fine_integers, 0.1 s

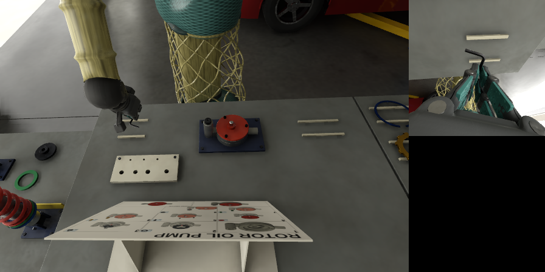R 528 -509 97, -49 14 -86, -62 -75 23, 5. Base. Camera 1091 -475 632, -55 20 -81, 42 91 -6
52776,-50898,9741,27806,-10883,-8091,479,0,0,0

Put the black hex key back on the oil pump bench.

51003,-53250,7266,30102,-8650,-8280,0,-2,-1,-3
